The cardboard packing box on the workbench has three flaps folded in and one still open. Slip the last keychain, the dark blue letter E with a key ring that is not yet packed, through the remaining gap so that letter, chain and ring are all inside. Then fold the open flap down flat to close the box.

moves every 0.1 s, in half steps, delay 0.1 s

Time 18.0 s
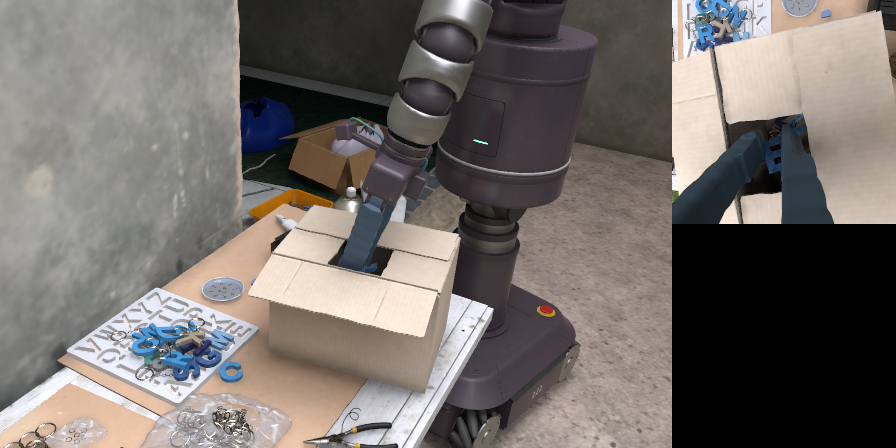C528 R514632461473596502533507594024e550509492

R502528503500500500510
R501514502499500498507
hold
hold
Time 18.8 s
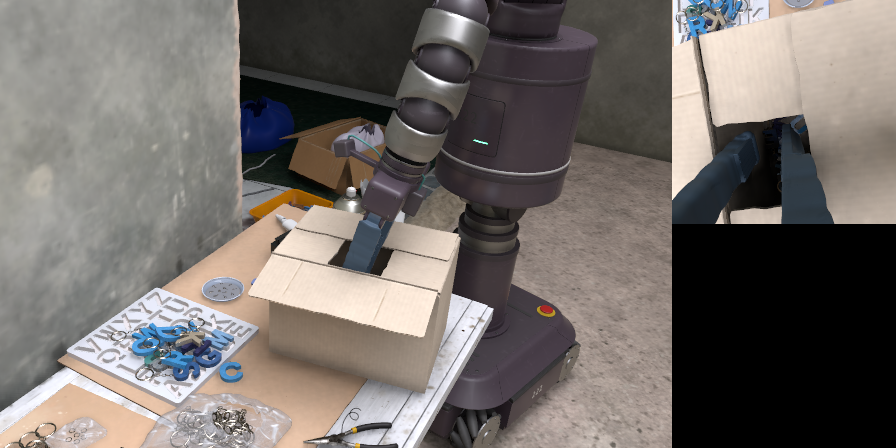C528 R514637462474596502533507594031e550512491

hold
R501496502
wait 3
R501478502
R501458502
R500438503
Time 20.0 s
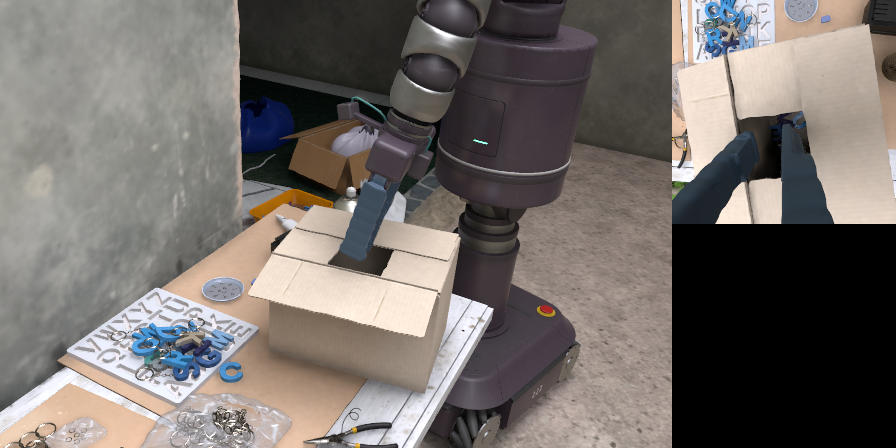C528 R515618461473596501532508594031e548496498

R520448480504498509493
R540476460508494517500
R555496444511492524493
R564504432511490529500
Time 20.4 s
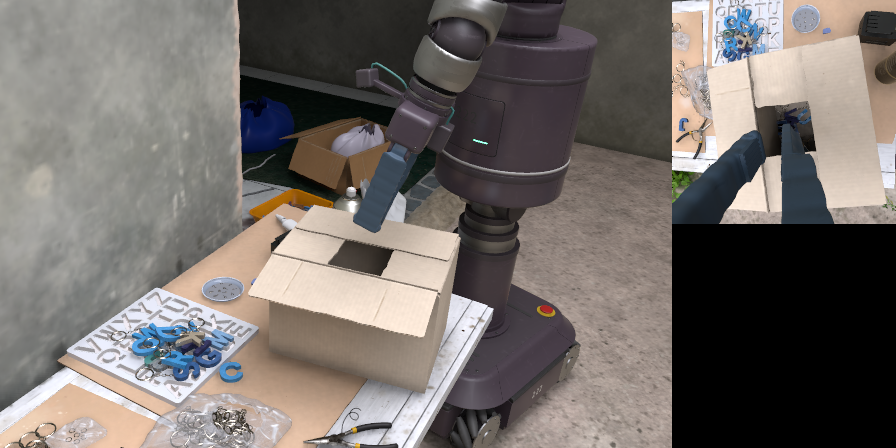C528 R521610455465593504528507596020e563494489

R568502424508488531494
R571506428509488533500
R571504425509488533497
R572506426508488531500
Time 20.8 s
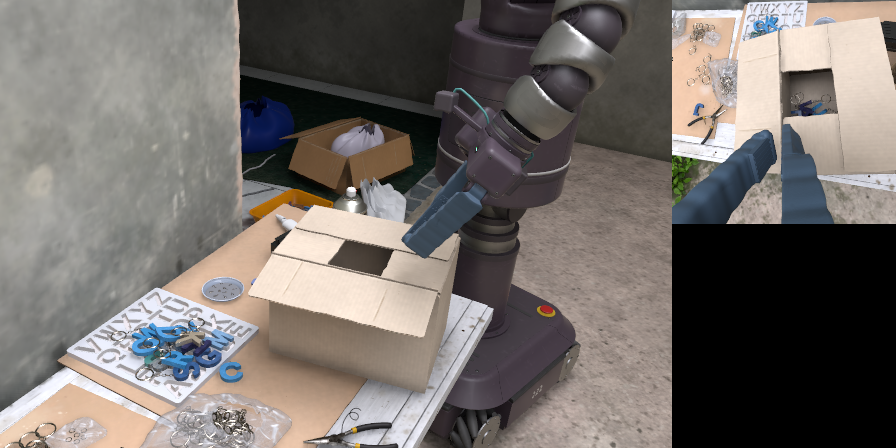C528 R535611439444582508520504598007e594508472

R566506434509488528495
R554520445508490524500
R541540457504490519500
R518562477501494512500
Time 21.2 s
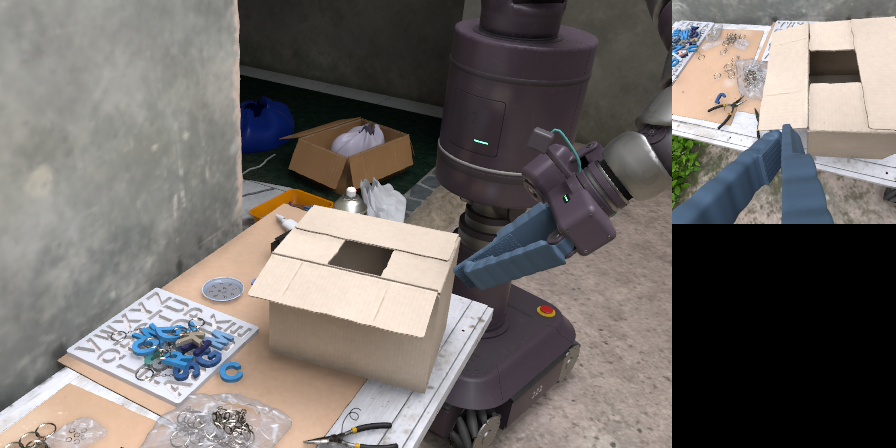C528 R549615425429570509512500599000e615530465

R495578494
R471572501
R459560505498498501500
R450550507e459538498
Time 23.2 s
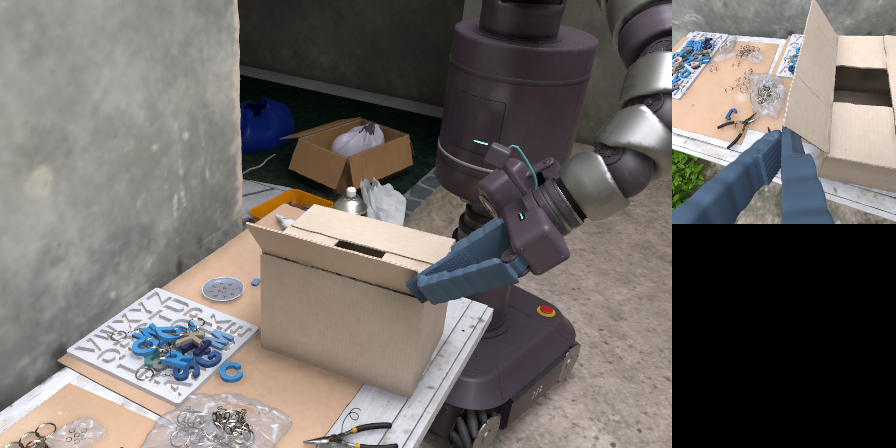C528 R531612424428569506509501600000e598518465

R520460565501502492500
R516476572501502492500
R517492577502504489500
R512512573502504489500
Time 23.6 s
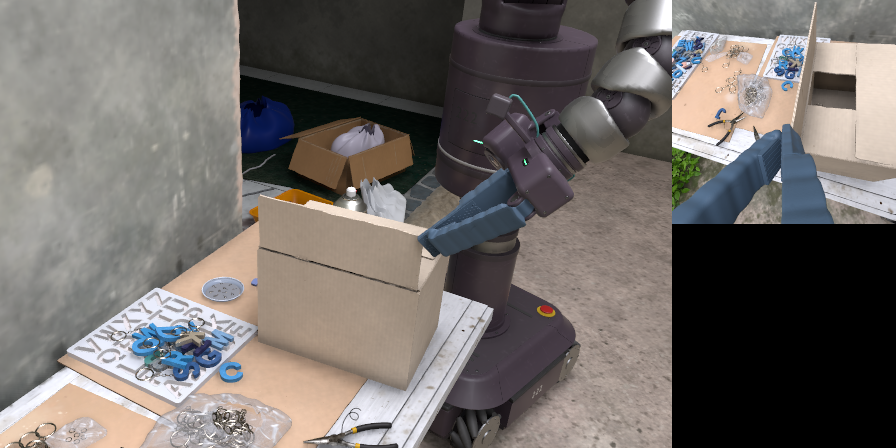C528 R536605438432574505508501600000e596501473

R506532568502502489500
R501544554501502492500
R495544541501502494500
R494540529501502494500
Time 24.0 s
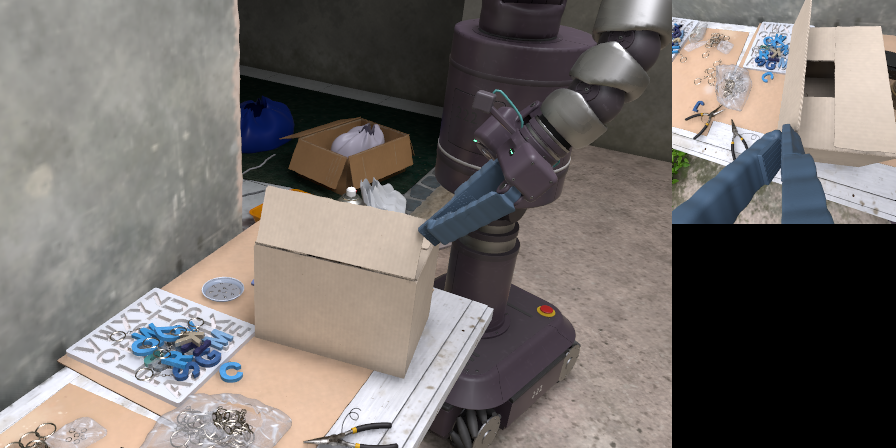C528 R537612451437577505509500600000e593501477

R493534520
R494520512500502497500
R495506506
hold
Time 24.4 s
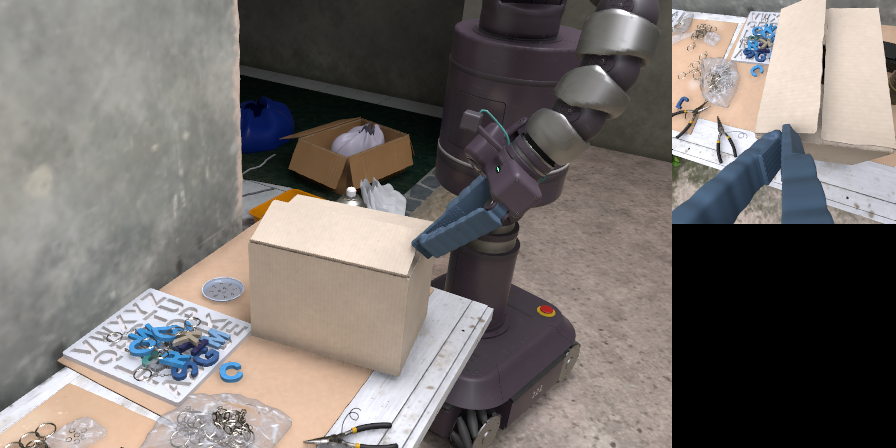C528 R536619454439579506510500600000e591504476

hold
hold
hold
R498498501
R498502501
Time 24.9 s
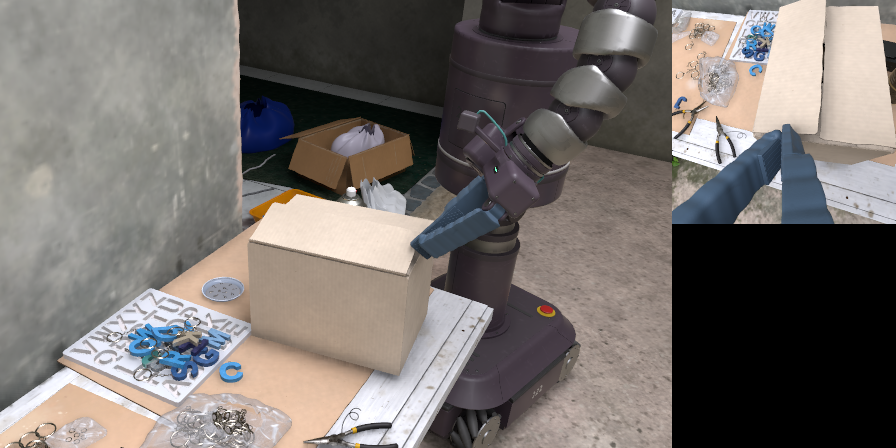C528 R536619454439579506510500599000e590504476

R497504500
R497504500
R498504501
R498504501
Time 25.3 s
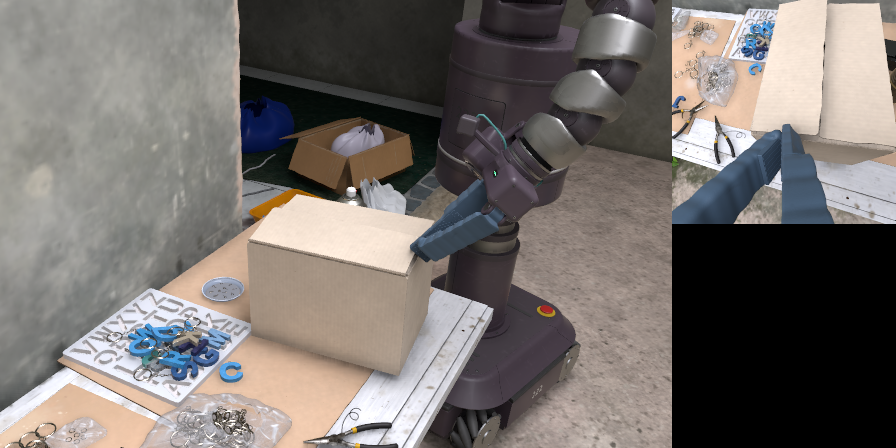C528 R536621454439579507510500599000e591506476

R497504500
R497504500
R497504500
R497502500
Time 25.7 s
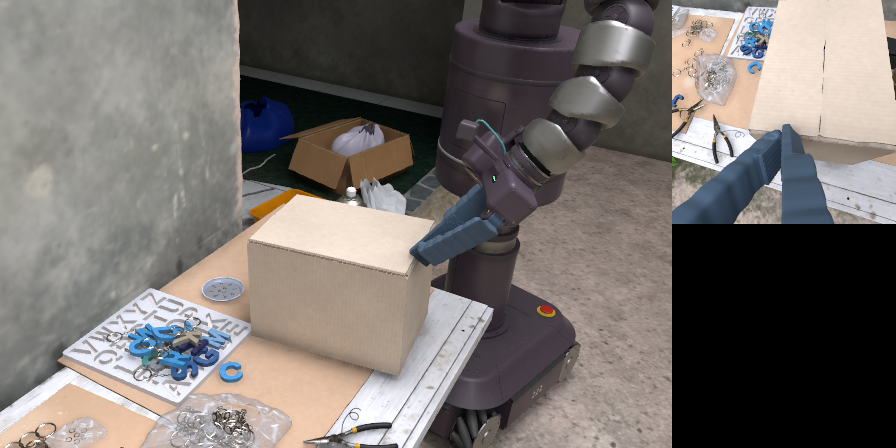C528 R536623455439579506510500599000e591508476

R500496503
R498494501
hold
hold
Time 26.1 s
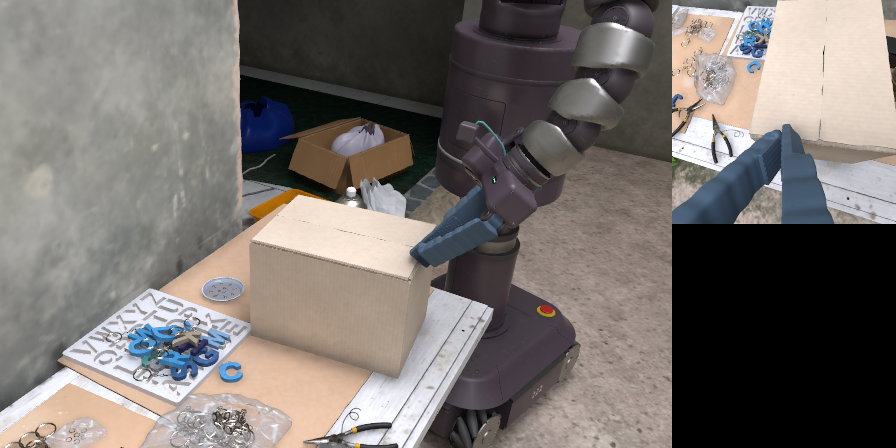C528 R536623455439579506510500599000e590508476

hold
hold
R500494500500500500510
R498480501500500500508
R500460503500500500533
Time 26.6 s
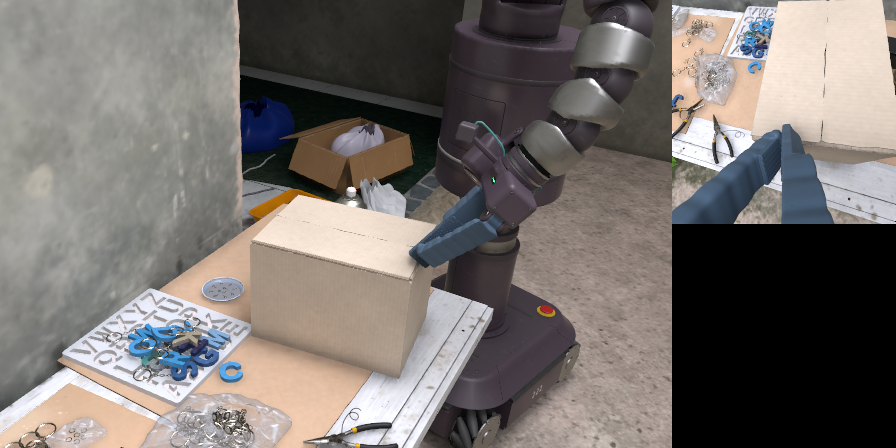C528 R536622454439579507510500599009e590506476

R506436501
R511418502500500500540
R517410502500500500540
R518412501500502500540
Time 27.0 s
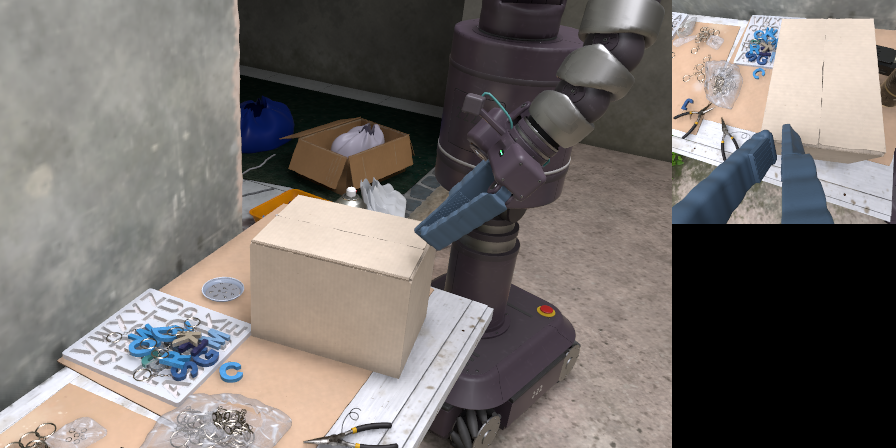C528 R537608454439579505509500600010e591492481

R514436502503502500540
R510458503501502502540
R505478504501500502537
hold
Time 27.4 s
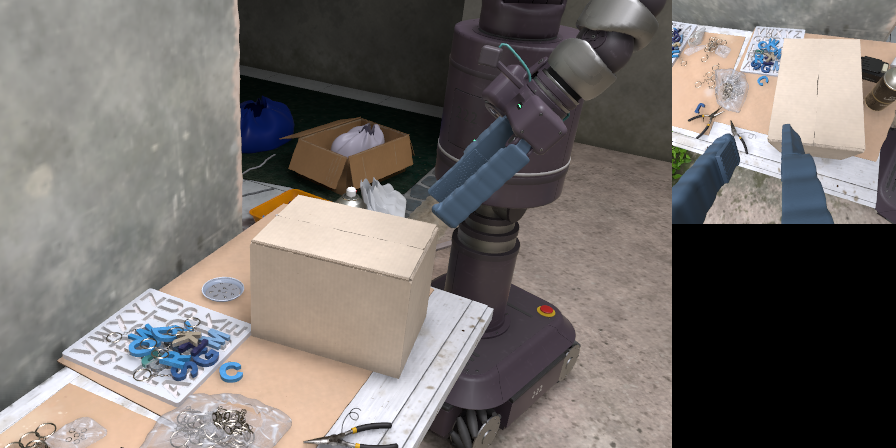C528 R540596454439579505510501600072e592485484

hold
hold
hold
hold
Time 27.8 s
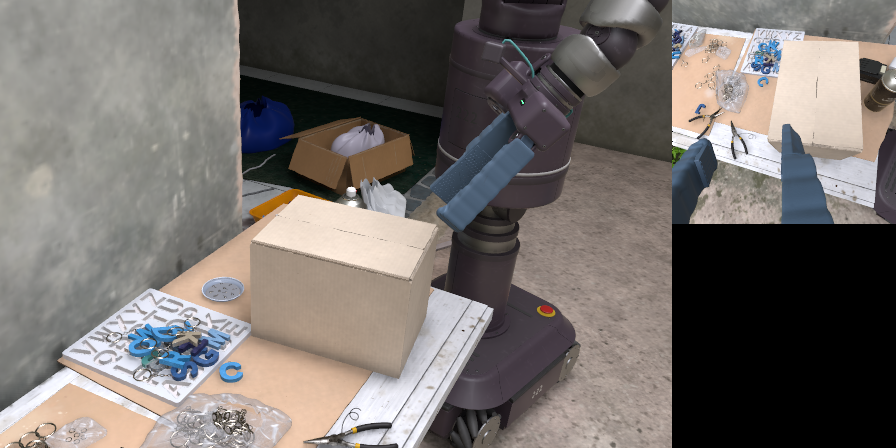C528 R540596454439579506510500600082e592485484

R485500514499502496500
R467504527498504491500
R445510543496506485500
R430516557495508479500
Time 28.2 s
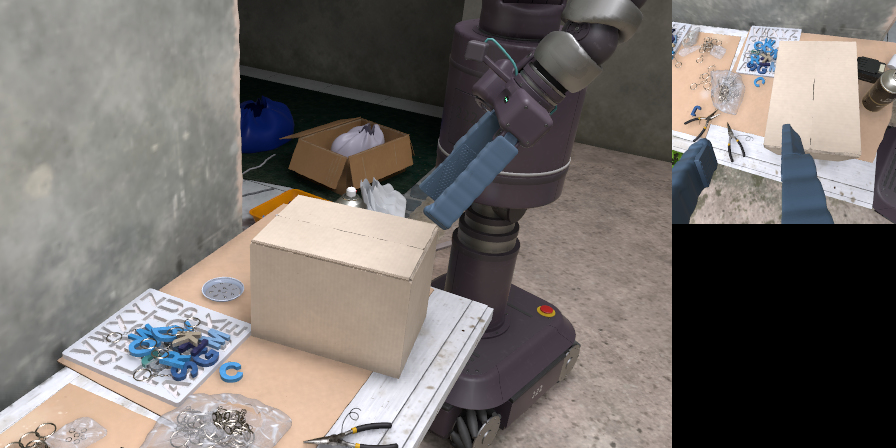C528 R534598459444583507512500599082e582483487

R421516561494508475500
R419516565495508474500e366486562
R415520570495510474500e366494567
R414518566494510475500e364506579
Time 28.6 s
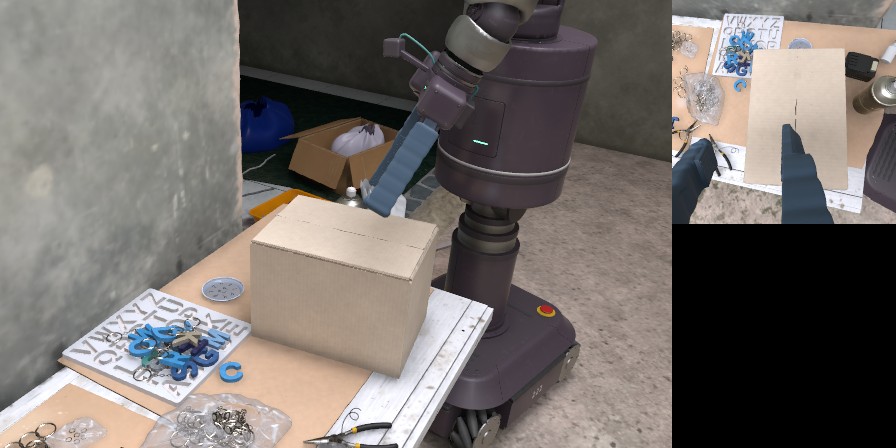C528 R516602472461592506519502598082e554480500

R416516568494510475500e370512589
R417516566494508475500
R417516566494508475500
R414516566495510476500
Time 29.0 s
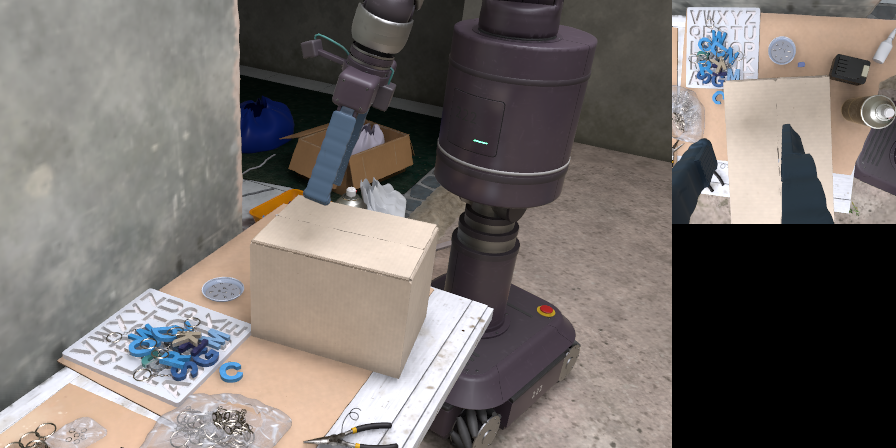C528 R498607486481598503526502597082e527485521

R418518568495510476500e430538557
R420520564496508478500e437534529
R429532555497506482500e443540507
R439546543496506485500e455558493
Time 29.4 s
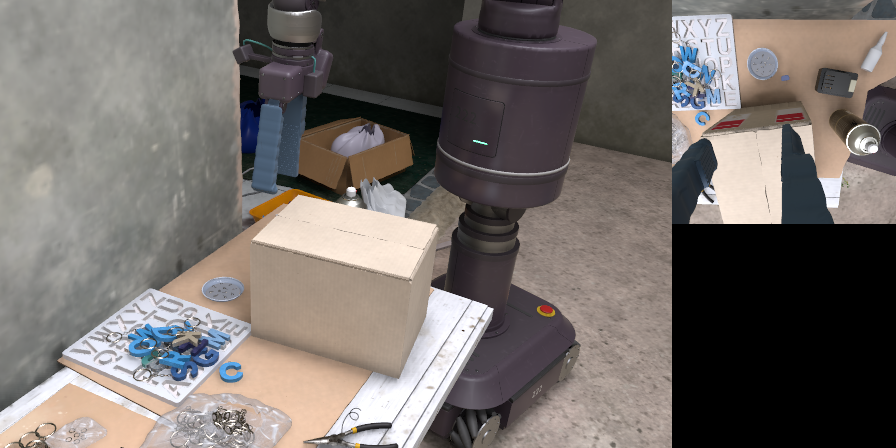C528 R480612501501600499532500595082e512493530

R465564526498504491500e469570478
R486578508e484568472
R502576499
R511562494
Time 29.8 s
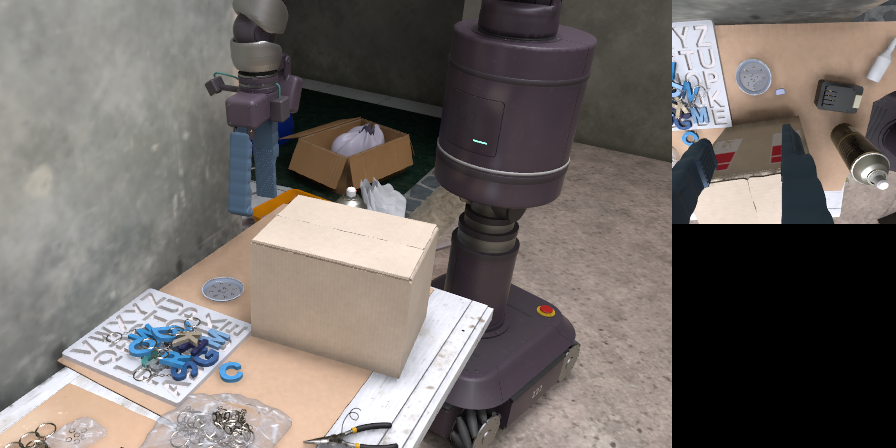C528 R475628504506600498534499594082e507507527

R525536487
R535514484
R534500482
R531498485500500500500
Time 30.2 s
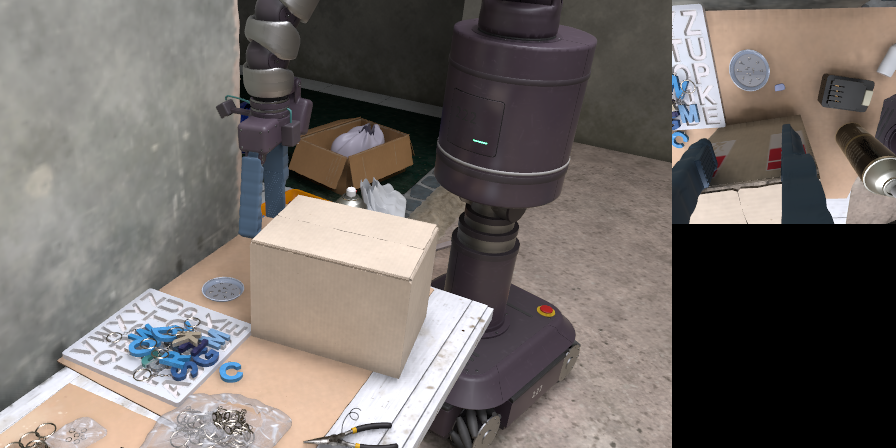C528 R481633501504600499534500594082e510510524

R528498484
R530496483
R530496483
R526496485
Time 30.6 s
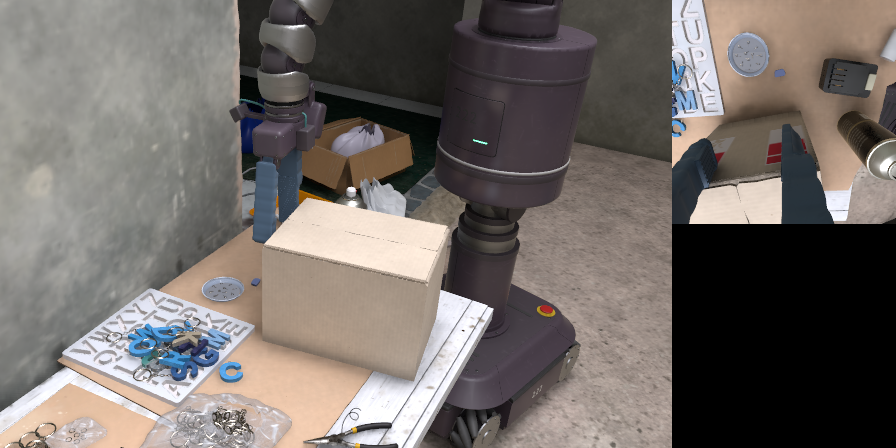C528 R487634498505600499534499594082e512509522

R508494494
R490488503
R483472508
R483454508
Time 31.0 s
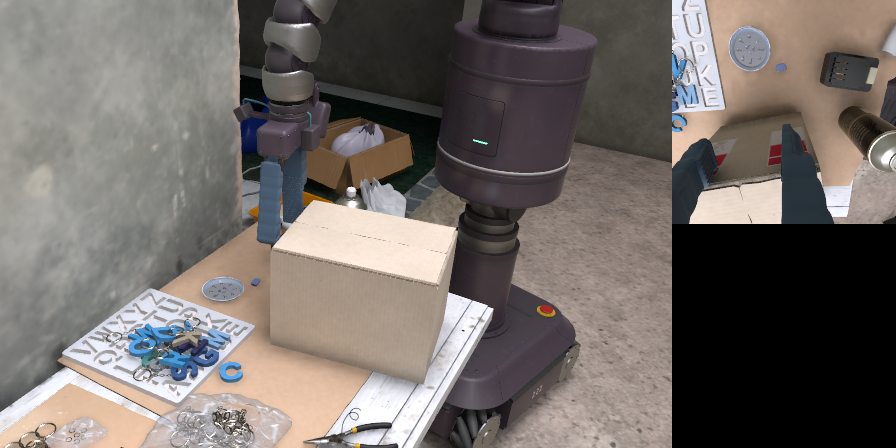C528 R486631497505600499534500594082e512507523

R490430507
R498410504
R501400502
R500408503
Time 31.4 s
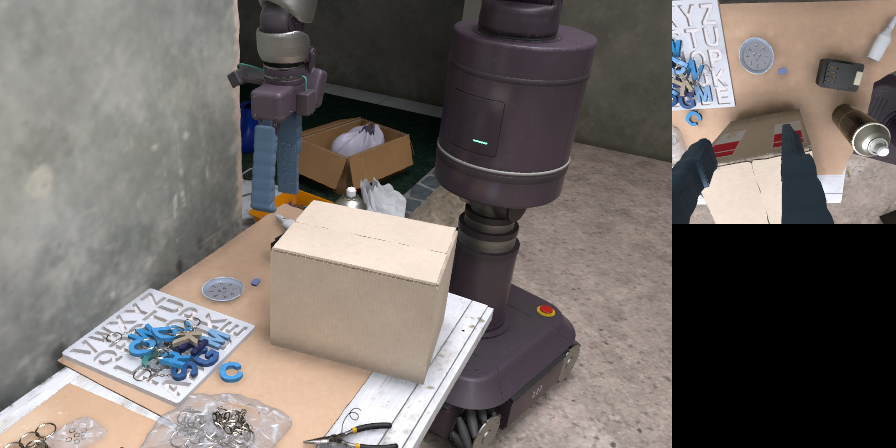C528 R485614498504600498534500594082e513494529

R500426503
R502452503
R500472500
hold
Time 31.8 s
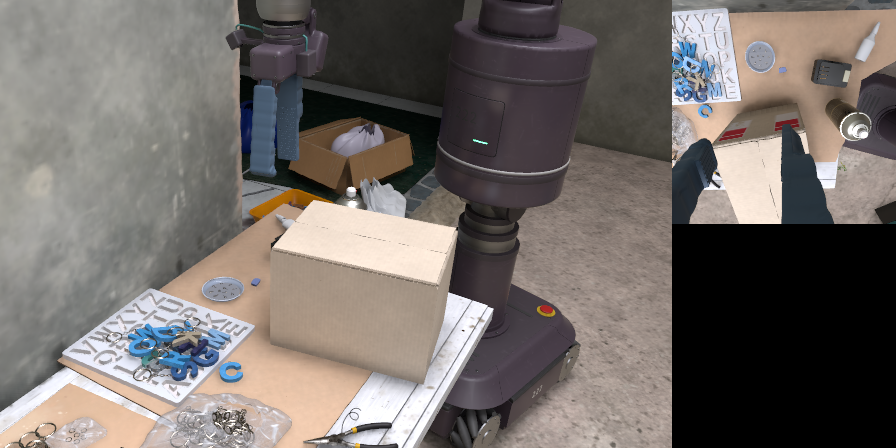C528 R485602498504600498534500594082e514486532

hold
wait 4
R503498500
hold
R503496500
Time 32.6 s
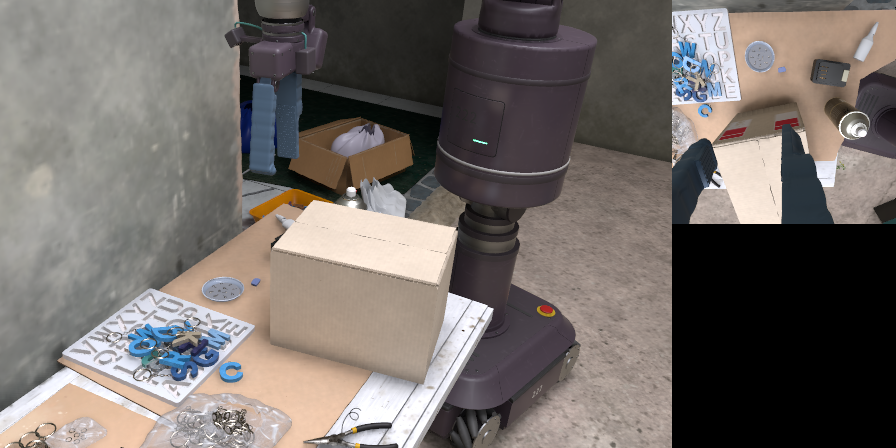C528 R485602498505600499534499594082e514486531

hold
hold
hold
hold
hold
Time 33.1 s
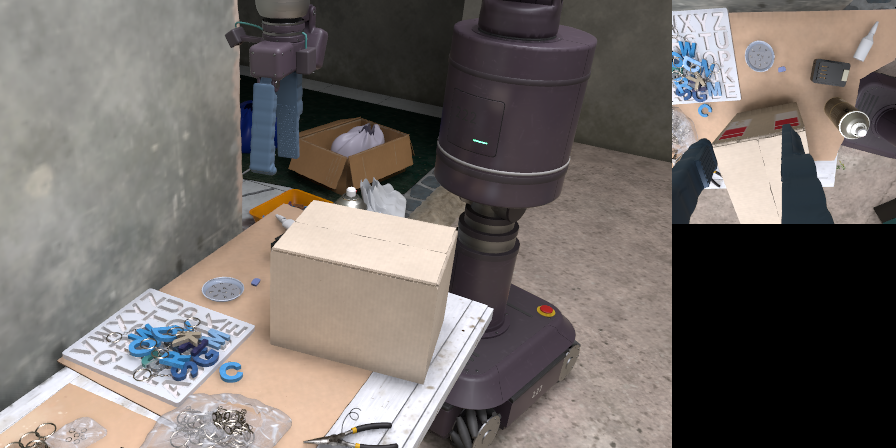C528 R485602498505600499534499594082e514486531

hold
hold
hold
hold
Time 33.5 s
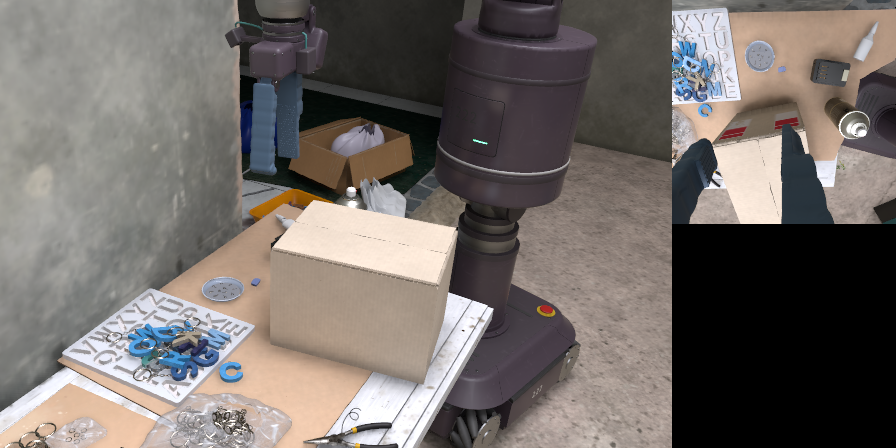C528 R485602498505600499534499594082e514486531

done
